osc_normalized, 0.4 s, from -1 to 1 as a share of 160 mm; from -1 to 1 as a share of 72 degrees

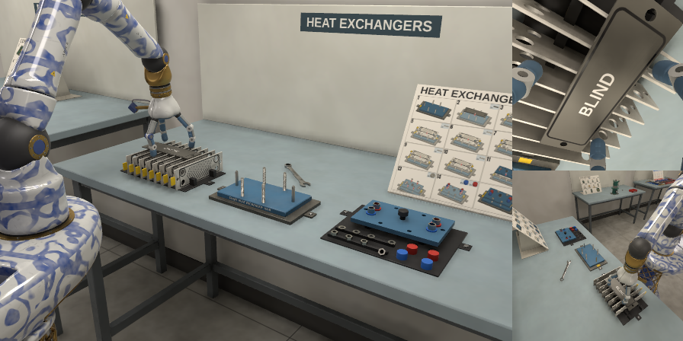R 543 -92 83, 11 -4 -99, 92 -38 12, 111, tips 0 -64 147, 55 32 147, -55 32 147. Base. Camera -675 -660 496, 91 23 -35, 24 -97 -1

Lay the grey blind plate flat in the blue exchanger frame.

[0.034, -0.014, 0.002, 0.041, 0.097, -0.001, -0.61, 0.000, 0.000, 0.000, 0.000, 0.000, 0.000, 0.000, 0.000, 0.000, 0.000, 0.000, 0.000]
